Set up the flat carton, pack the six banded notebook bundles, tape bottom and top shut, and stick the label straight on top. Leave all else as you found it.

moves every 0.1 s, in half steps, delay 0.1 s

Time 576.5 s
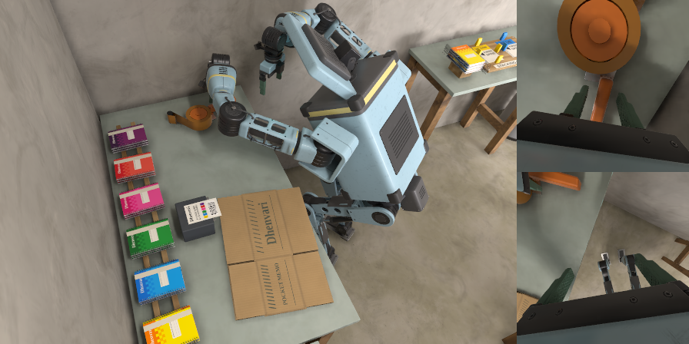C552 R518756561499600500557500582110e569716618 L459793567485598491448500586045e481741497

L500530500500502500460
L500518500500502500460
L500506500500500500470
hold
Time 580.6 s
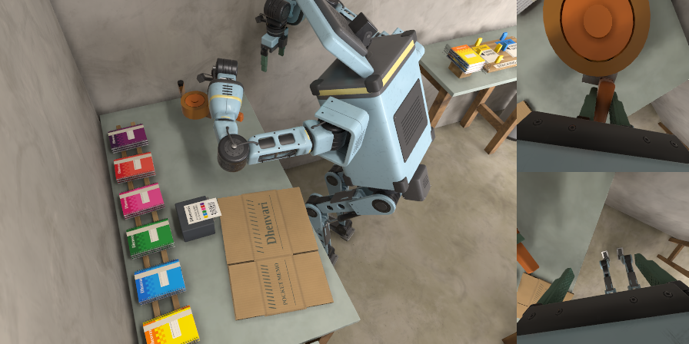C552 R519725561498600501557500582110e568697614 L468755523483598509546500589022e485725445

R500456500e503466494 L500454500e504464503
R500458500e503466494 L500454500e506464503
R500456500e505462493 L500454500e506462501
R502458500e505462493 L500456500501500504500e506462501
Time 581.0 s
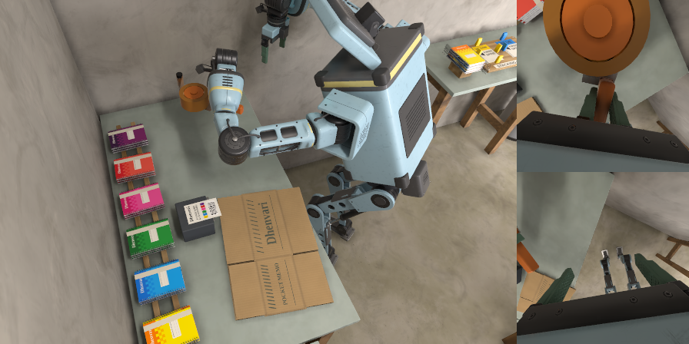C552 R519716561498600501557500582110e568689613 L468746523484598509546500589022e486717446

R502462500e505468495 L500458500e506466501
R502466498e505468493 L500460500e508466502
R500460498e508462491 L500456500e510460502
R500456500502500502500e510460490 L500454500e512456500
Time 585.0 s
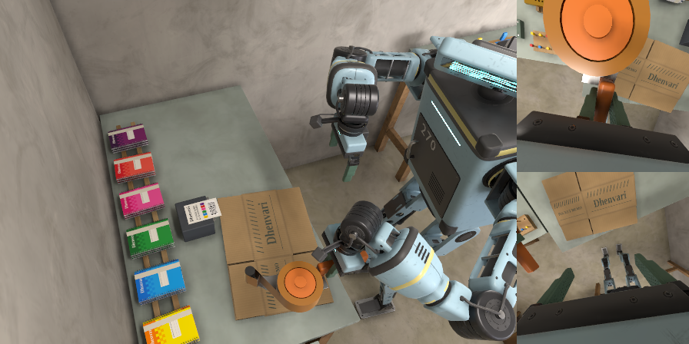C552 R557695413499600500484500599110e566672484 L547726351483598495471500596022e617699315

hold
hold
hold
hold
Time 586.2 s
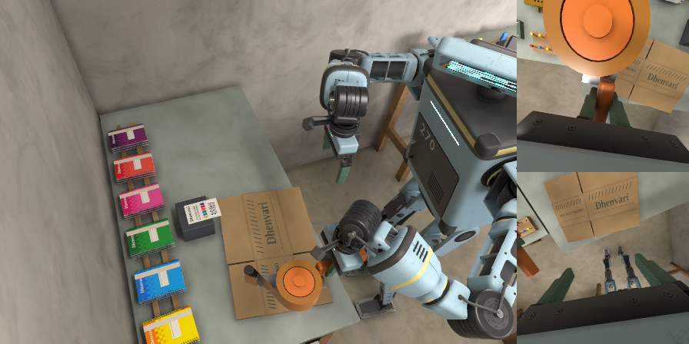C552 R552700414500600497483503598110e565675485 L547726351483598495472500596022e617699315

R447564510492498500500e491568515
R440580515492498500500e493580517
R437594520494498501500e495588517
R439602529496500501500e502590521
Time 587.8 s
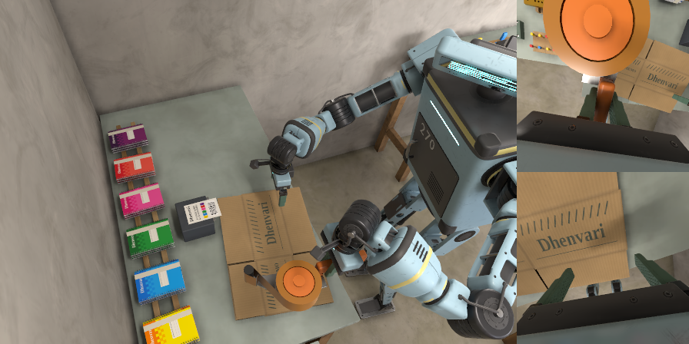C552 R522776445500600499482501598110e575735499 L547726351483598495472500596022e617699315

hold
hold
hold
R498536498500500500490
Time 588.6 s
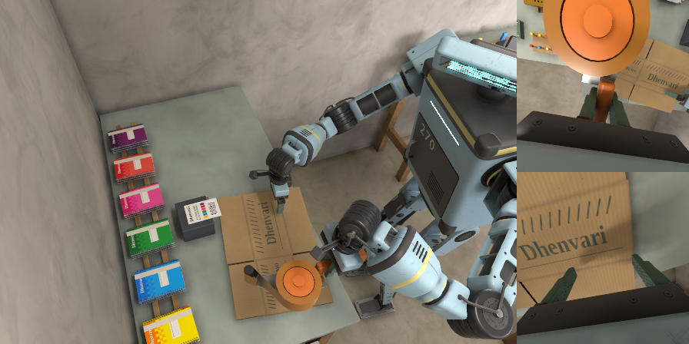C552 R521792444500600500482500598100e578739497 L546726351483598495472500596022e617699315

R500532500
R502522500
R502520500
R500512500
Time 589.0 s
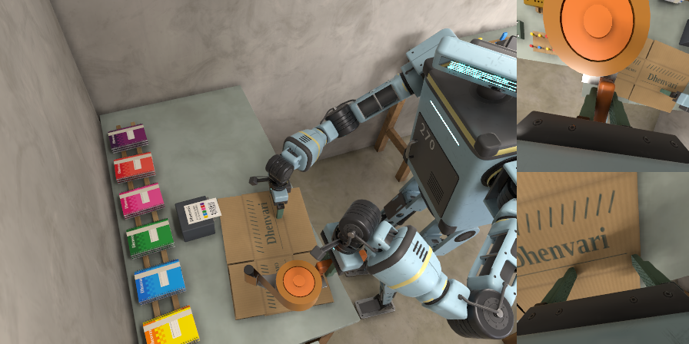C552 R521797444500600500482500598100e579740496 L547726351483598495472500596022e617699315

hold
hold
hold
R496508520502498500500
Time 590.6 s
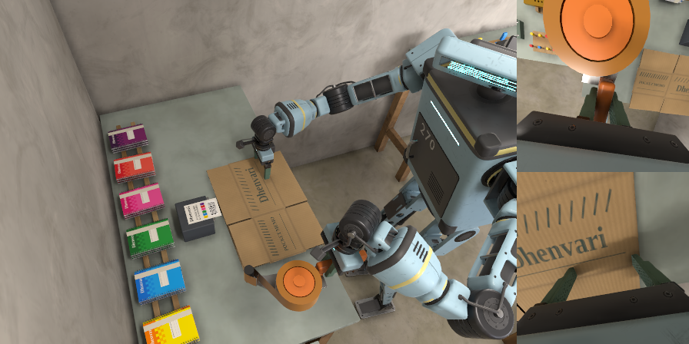C552 R508797489500600498466502594100e578739522 L547726351483598495472500596022e617699315

R495506526
hold
hold
R501478506e496488511 L500542502
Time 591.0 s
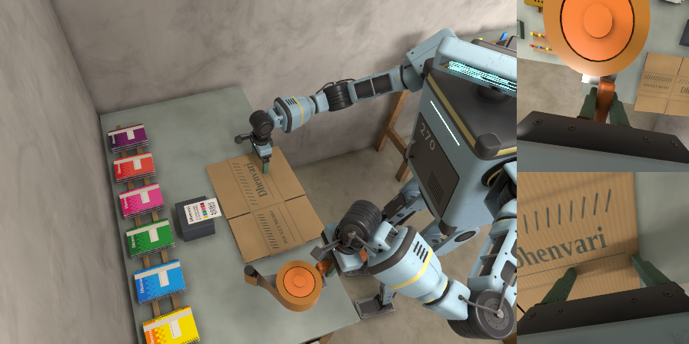C552 R507797494500600498465502594100e578738525 L547726351483598495472500596022e617699315

R499450506e492482519 L501588504
R498434502 L505610505
R500438498 L504608503
R500438502 L504608503
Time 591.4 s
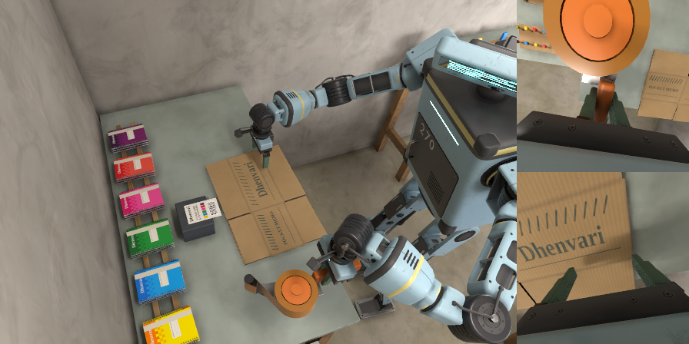C552 R507787494500600499465501594100e577735528 L547745352483598495472500596022e619705314

R500446502 L503606505
R500468500 L503608505500502502500
L503606505e508536510
R500500500 L504606503e504536511
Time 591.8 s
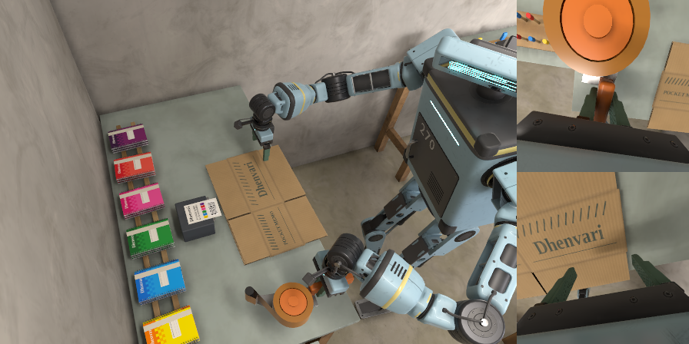C552 R507778494500600499465500594100e576732529 L547771353483599495472500596022e623717316

L501602504e503538515
L503598505e501538516
L502578502
L502558500
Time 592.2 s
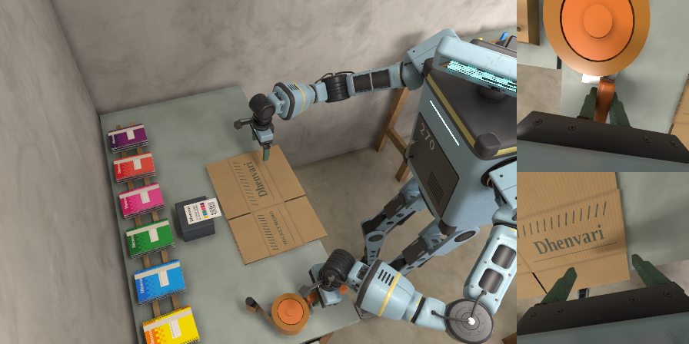C552 R507778494500600499465501594100e576732529 L547790353483598495472500596022e623723318

L502536500
L500522500
L500522500
L502516500
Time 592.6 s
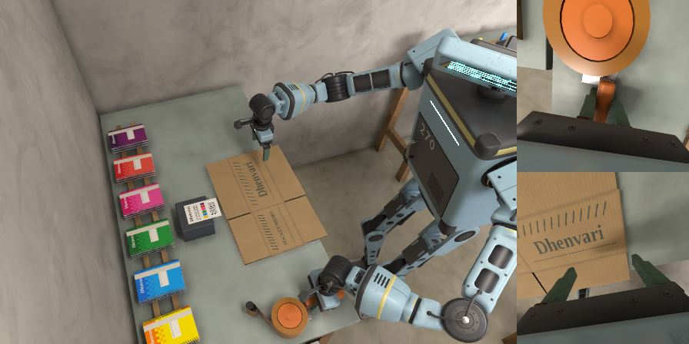C552 R507778494500600499465501594100e576732529 L547798354482598495472499596022e623727321

L502516500498500498500
hold
hold
hold
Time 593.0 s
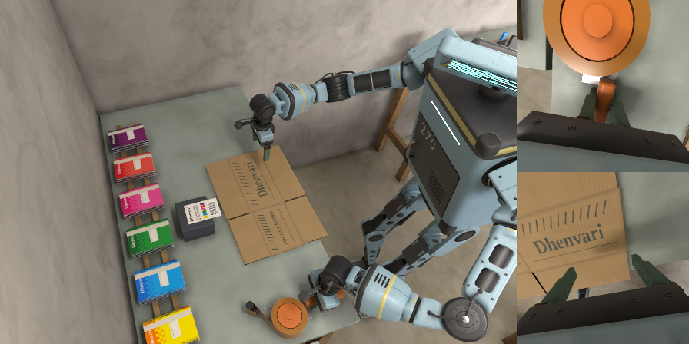C552 R507778495500600499465501594100e576732529 L547798354482598495472499596022e623727321

hold
R496496499
R494496499
hold
hold
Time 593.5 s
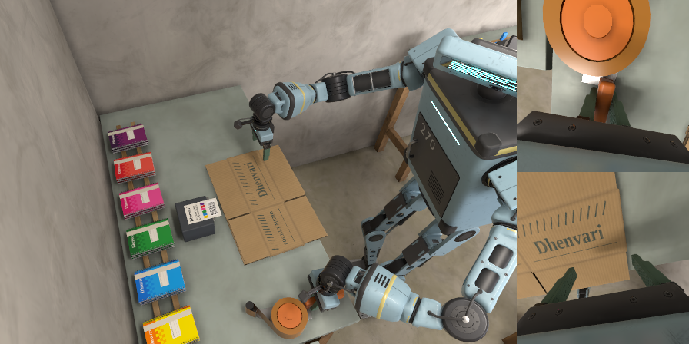C552 R507778495500600499465501594100e576732529 L547798354482598495472499596022e623727321

hold
R480472506489504516500 L502518500499502496528
R465446513477508534500 L502514500
R462446517469508543500 L500484500
R467464512467506544500 L500444502
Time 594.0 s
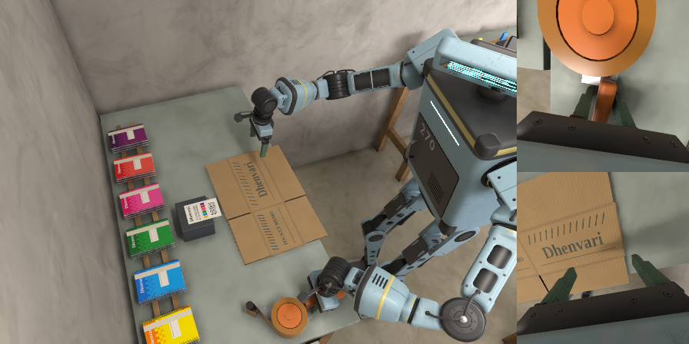C552 R503772496488599492468504595100e578732535 L547800353484599495473500596042e623728321

R472478507467504544500 L500416500500498502500
R475486503467504544500 L497408504502502502500
R477488504467502544500 L488420530502516511500
R481488504471502543500 L476442559504530521500e493482497
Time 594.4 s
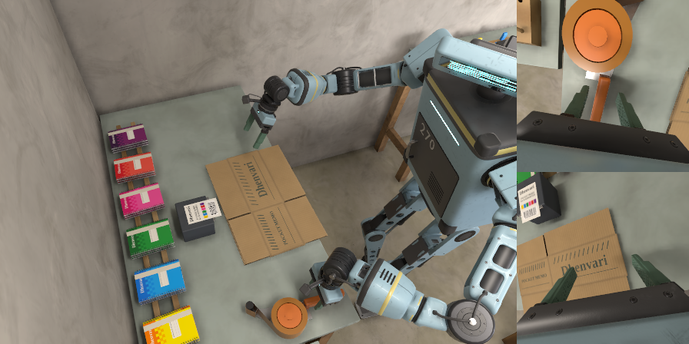C552 R497766498456584470468517593100e589739546 L547784354482598496473499596050e623722318

R489492504482502527500 L469452573503538525500
R496498501494500511500 L469454575503538527500
L466462581502538529500
L465472583500538531500
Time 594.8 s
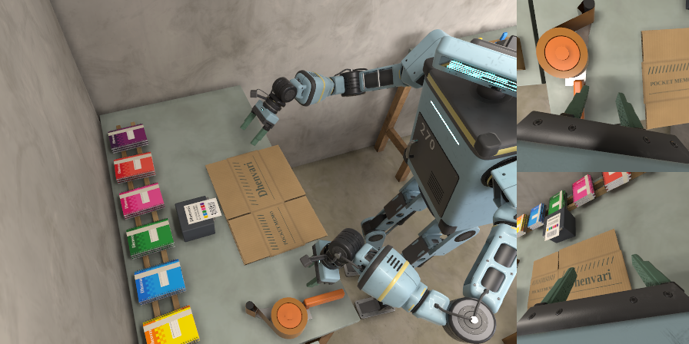C552 R494764498439569460464522591100e597743550 L541771370463593506502495600050e620720319

L467480585498536532500
L470482580498532530500
R500500500 L482488551498520520500
hold
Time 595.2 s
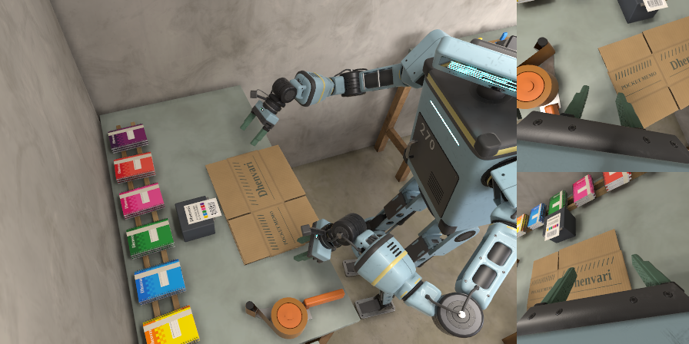C552 R494764498440569460464522591100e597743550 L535767386447584515526499597050e617723322

L500500500
hold
L500502500
hold
R502502500
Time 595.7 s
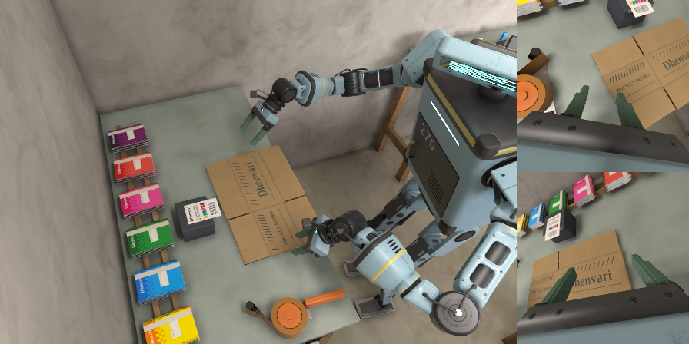C552 R494764498440569460464522591100e597743550 L534766388445582516529500596050e617723323

R504504501 L500502500
hold
hold
hold
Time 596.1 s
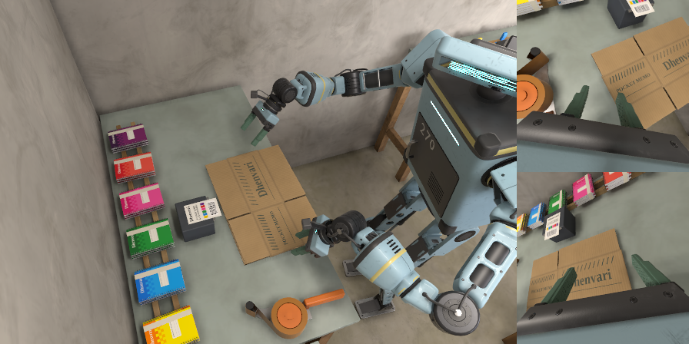C552 R495765498440569460464522591100e598744550 L534766388445582516528500596050e617723323

Le495484495
Le490466490
Le488456489
Le487456491
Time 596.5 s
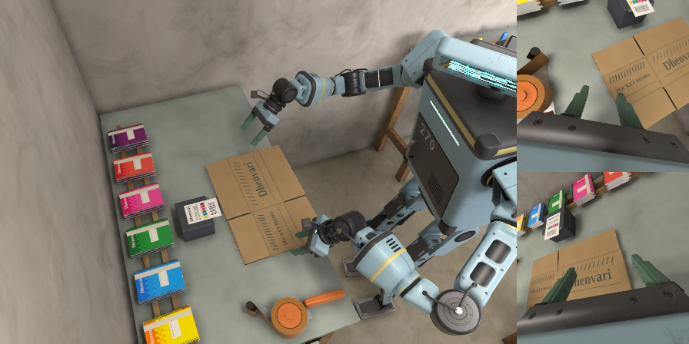C552 R494765498440569460464522591100e598744550 L534766388445582516528500596050e615718322

Le487456493
R500502500 L500502500e487456495
L498500500500502500500e486454497
Le486456499
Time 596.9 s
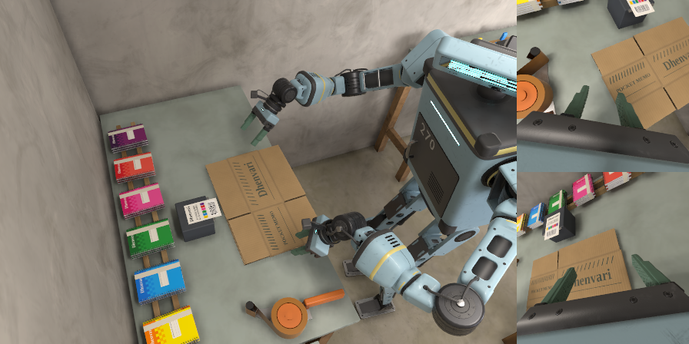C552 R494765499440569460464522591100e598743550 L534766388445582516528500596050e613711321

hold
L502500500
hold
hold
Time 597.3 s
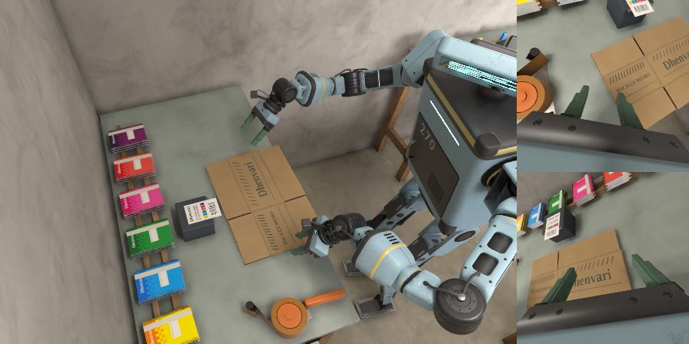C552 R494765498440569460464522591100e597744550 L534766388445582517529500596050e611705321

hold
R500542498 L499546504e494518509
R503582496 L499594506e492542519
R505604495 L498618508
R501590496 L497604507
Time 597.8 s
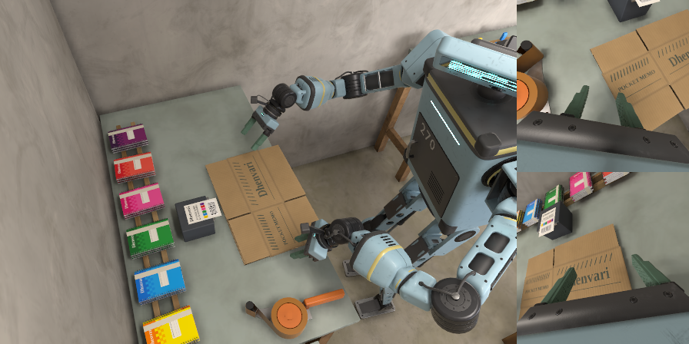C552 R495776498440569460464522591100e600748548 L533780389445582516529500596050e610713324

R503584493 L499590506
R505570493 L498572508
R503550496 L495546513
R500536500 L494526519e488512522
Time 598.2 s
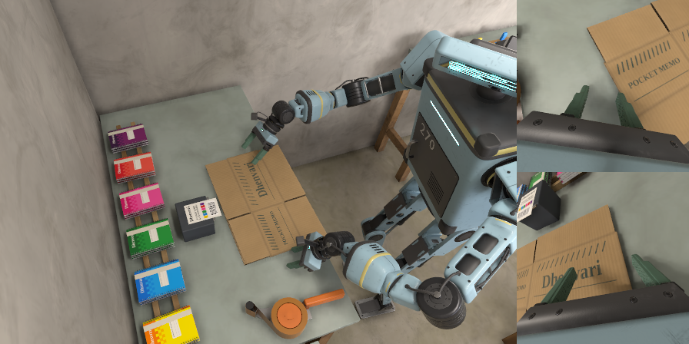C552 R495793497440569460464522591100e602752544 L533798391445582516529500596050e609722329

R500520500 L495512515
hold
hold
hold
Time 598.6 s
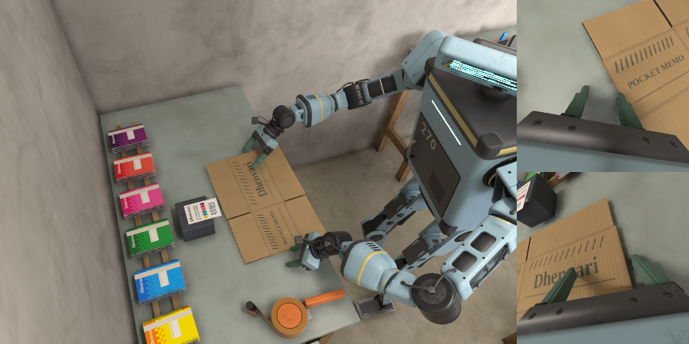C552 R495795496439568460464521591100e602752543 L532799393445582517529500596049e608722331

R503498496
R503488493
R505486485
R504488480
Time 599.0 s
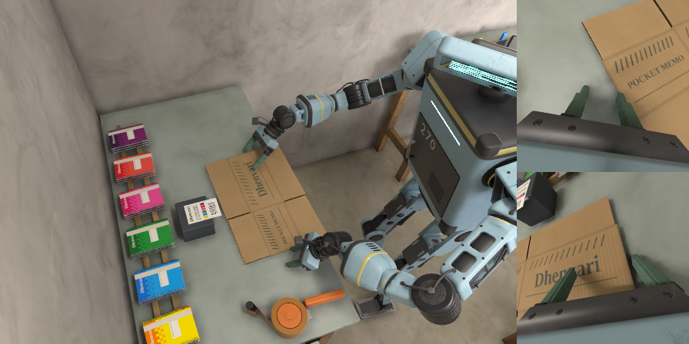C552 R496795496439569460464521591100e602752543 L532799393445582517529499596049e608722331

R503490484
R502482488
R503464486
R503448484
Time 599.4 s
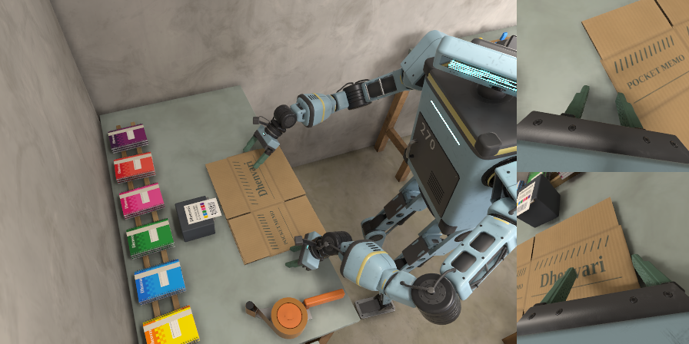C552 R497791494439569461465521591101e602752544 L532799393445582517529500596049e608722331

R504440478
R507442473
R510444467
R511450463 L497508504
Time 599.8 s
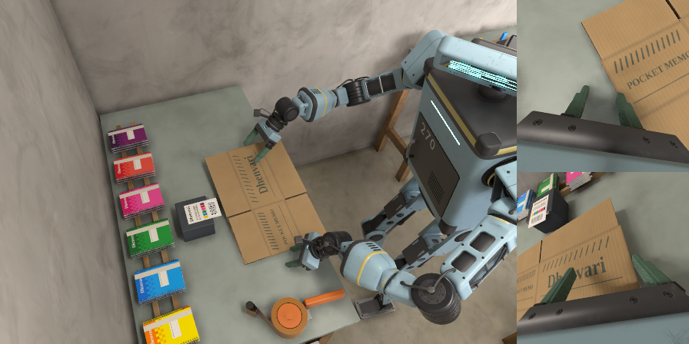C552 R497778493438569462466520592102e601750545 L532799393445582517529500596049e608722331

R508470467
hold
hold
R509504475
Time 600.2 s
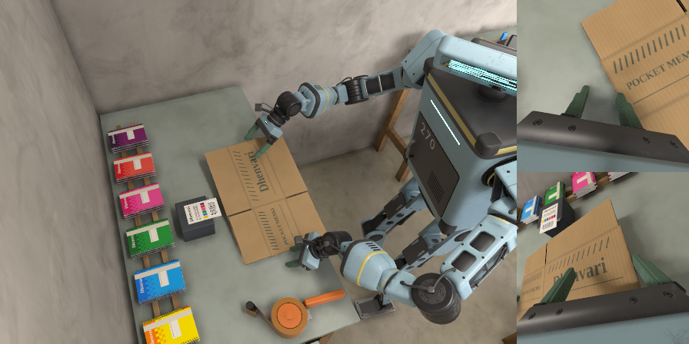C552 R497772491438569463466519592102e600749545 L532799393445582517529500596049e608722331

hold
hold
hold
R499528496
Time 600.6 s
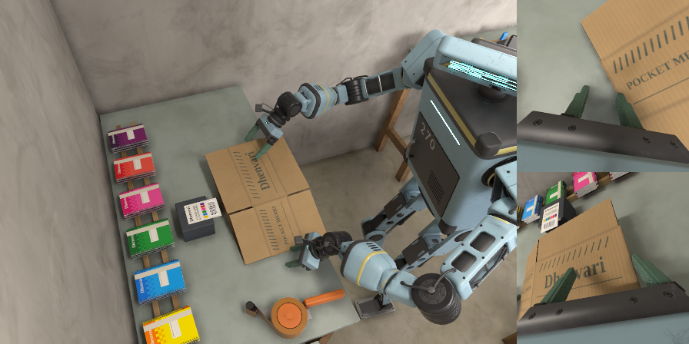C552 R498773489439569462465520592101e600749545 L532799392445582517529500596049e608722330

R494552509
R493566515
R496566509
R499566506
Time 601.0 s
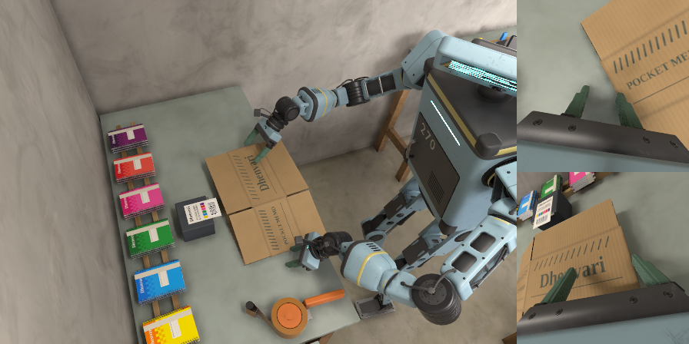C552 R497783492439569461465521591101e602751544 L532799393445582517529499596049e608722331

R499560504 L498504500
R495524513 L501480496
R489482524 L502450490
R489444524 L503430484
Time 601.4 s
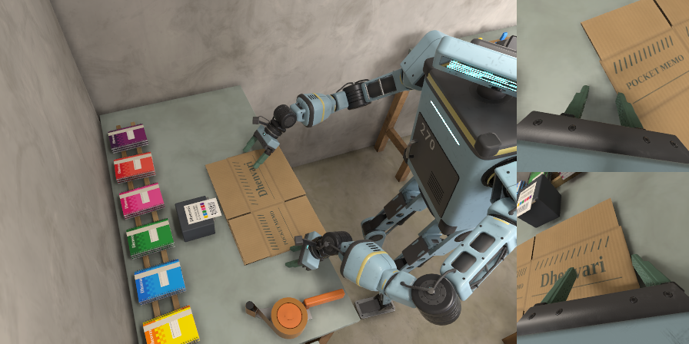C552 R496791495439569460464522591100e602751544 L532796392445582517529500596050e609720329

R498438512 L505436485
R499458504 L504462491
hold
R500502500 L500500500
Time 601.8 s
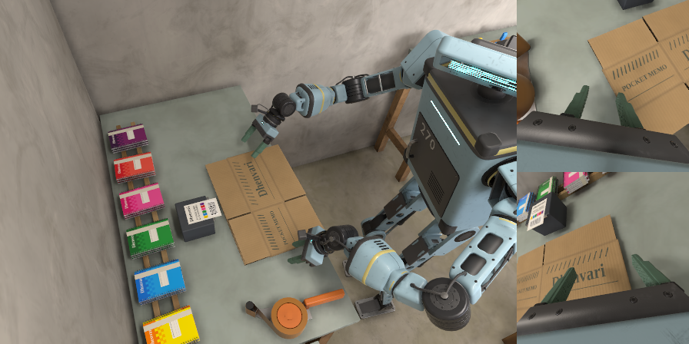C552 R495780498440569460464522591100e600748547 L533785390445582517529500596050e610715325

hold
R500506500 L500506500
R502534498 L502536498e497512507
R503560494 L502566500
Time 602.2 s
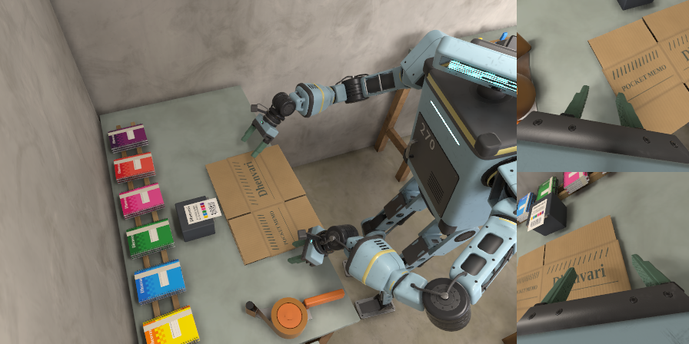C552 R495781498439569460464522591100e600748547 L533785390445582516529500596050e610715325

R503566494 L502568502
R501550496 L499552506
R502538498 L495532513
R504528499 L494516519
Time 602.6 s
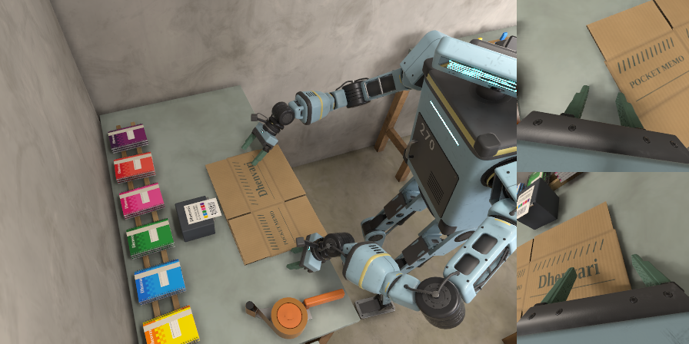C552 R495792497440569460464522591100e602752544 L533798390445582517529500596050e610721329

R500516500 L495508515
hold
L495508503
hold
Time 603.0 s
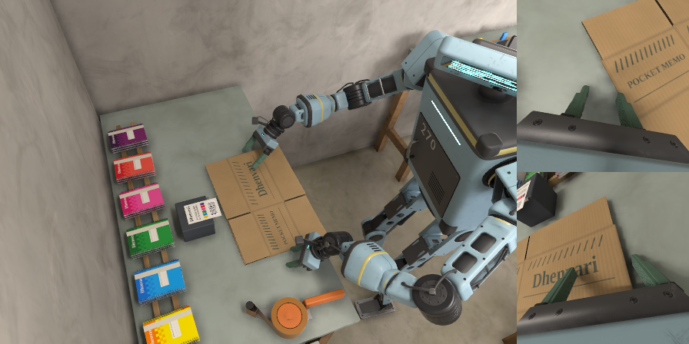C552 R495795496439568460464521591100e602752543 L532799392445582517529500596049e609723331

R500508500
R500496498
R503484493
R505480485
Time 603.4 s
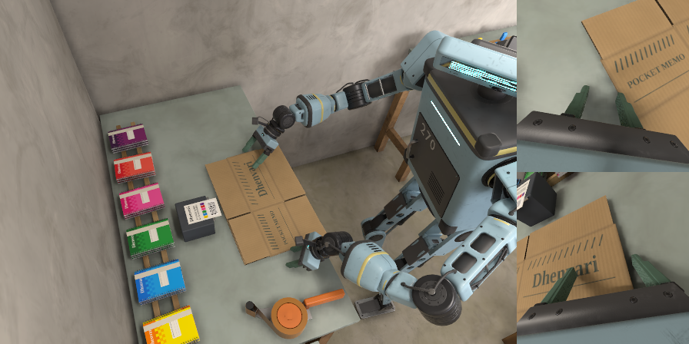C552 R496794496439569460464522591100e602752543 L532799392445582517529500596049e609723330

R504488480
R503492484
R502484490498498500500
R502466488
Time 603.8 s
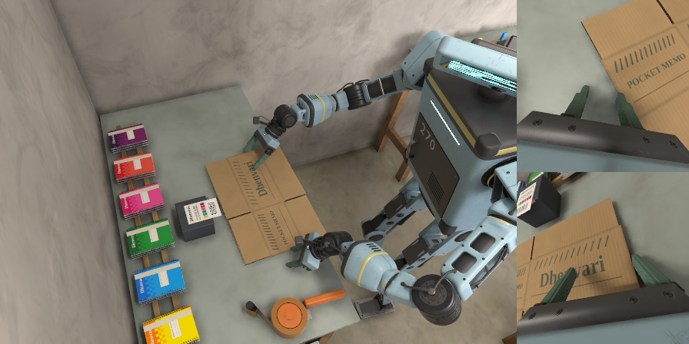C552 R497791494439569461465521591101e602753543 L532799392445582517529500596049e609723330

R503450486
R504442480e489484512
R504444478
R507444475
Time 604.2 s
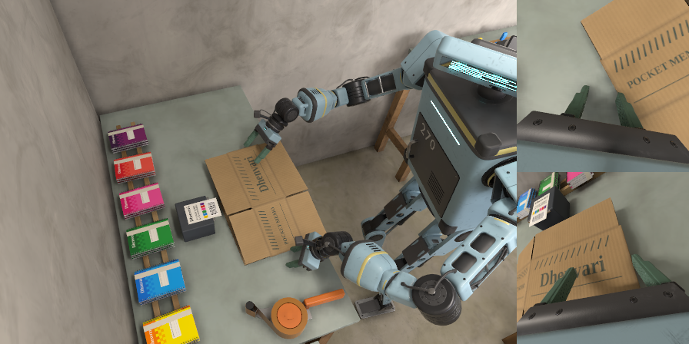C552 R498779491439569460464521591101e601750546 L532799392445582517529500596049e609722330

R507450473
R504468478 L495506503
R502490488
hold
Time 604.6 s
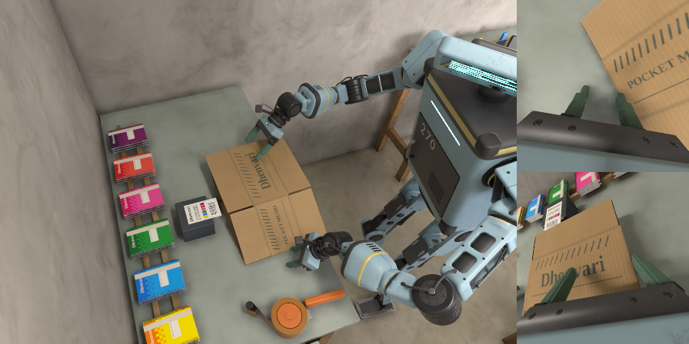C552 R499772489439569460464521591101e600748546 L532799392445582517529500596049e609722330

hold
R507476477
R512450462 L496504501
R516442450
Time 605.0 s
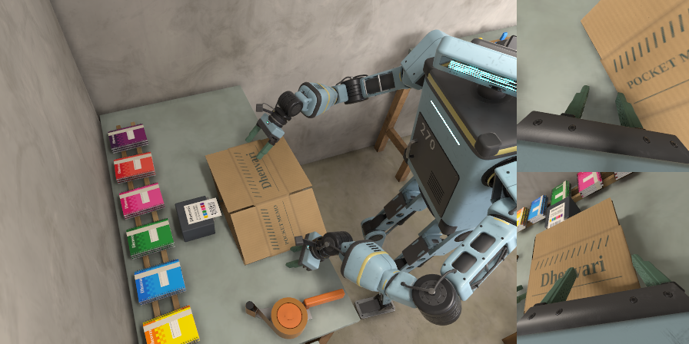C552 R499769487439569460464521591101e599748546 L532799392445582517529500596049e609722330

R519446447 L496502499
R521452443 L498502498
R522456439 L498502498
R523464435504500501500 L498502498
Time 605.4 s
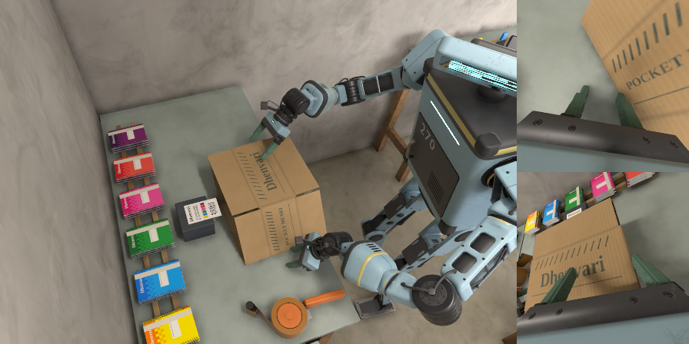C552 R504756475440569460464521591100e594748541 L532799392445582517529500596050e609722330

R526472432509500504500 L499502496
R526482430513498505500
R526488432515498505500 L501502496
R526494430515498507500
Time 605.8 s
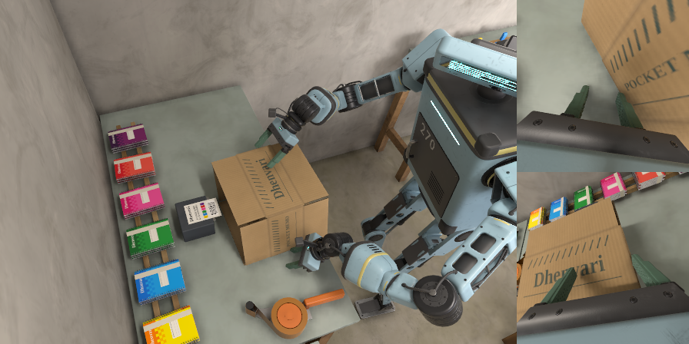C552 R509752461437570467464511593100e590748531 L532799391445582517529500596050e609722330

R525502434515500507500 L500502498
R516504458509500504500 L500502498
R507502483
hold
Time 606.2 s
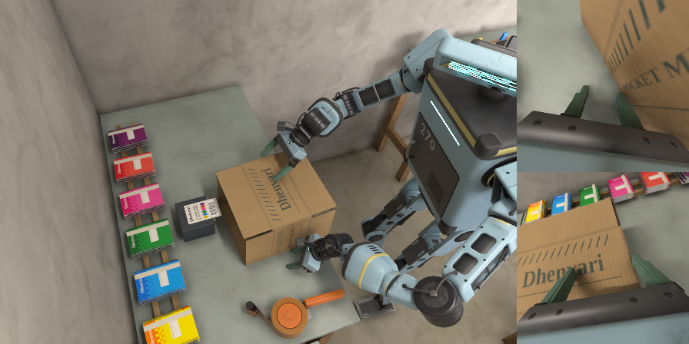C552 R513752452435570472464503593100e588749525 L533799391445582517529500596050e609722329

hold
R500508500
R500512500
R500512500
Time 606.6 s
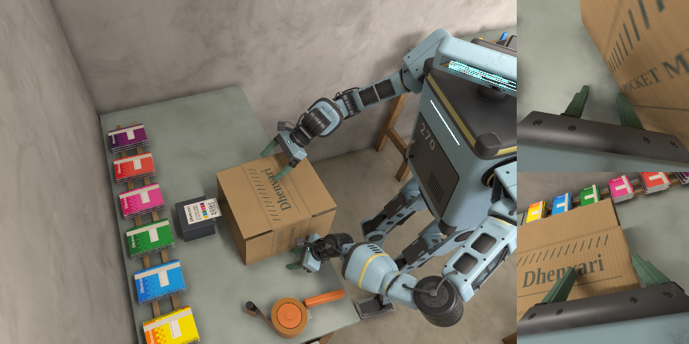C552 R513752452434570471463504593100e588749525 L533799391445582517529500596050e610722329

hold
hold
L512470480500498502506
L527440465499496506500e530466451
L549434479499488518500
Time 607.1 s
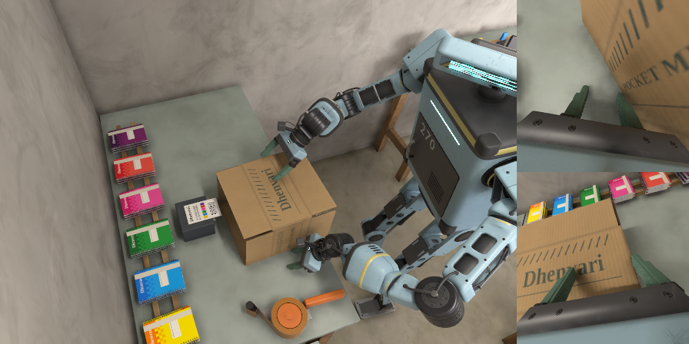C552 R513752452434570471463504593100e588749525 L534797390445582516528500596054e611722328

L570452508499482528500
L577458523499478536500
L579458526498476540500e545554501
L580460528500474541500e534558513
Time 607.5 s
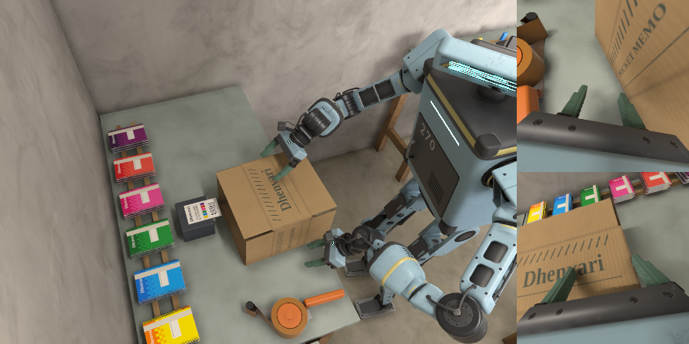C552 R513752452434570471463504593100e588749525 L550784389426567506514507599056e624727320

L582458528500474541500e530564524
L582460526498474540500e526568536
L582458526498474540500e522572545
L580458530498474542500
